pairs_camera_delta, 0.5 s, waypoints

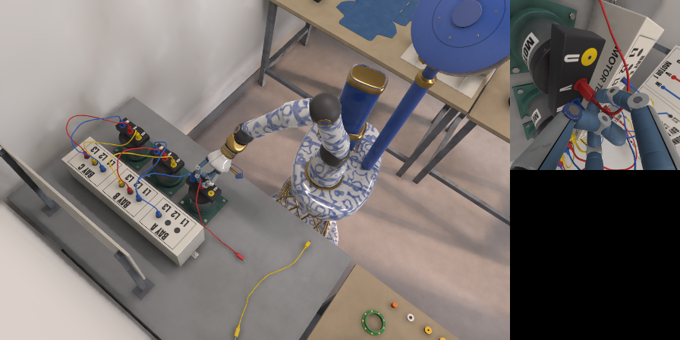R -198 45 1449, -64 69 34, -48 -1 -88, 15, tips 0 27 99, 9 3 142, -9 3 141. Base. Camera 1488, 8 -48 -87

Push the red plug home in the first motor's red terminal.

position x=+0 y=-2 z=-3 rotation rx=+0.1 ry=+0.1 rz=+0.0 grip=+5 thumb thumb_x=+0 thumb_y=+1 thumb_z=+1 index index_x=+6 index_y=+1 index_z=-1 middle middle_x=-5 middle_y=+2 middle_z=+0 | base forward=+0 left=+0 turn_left=+0.0
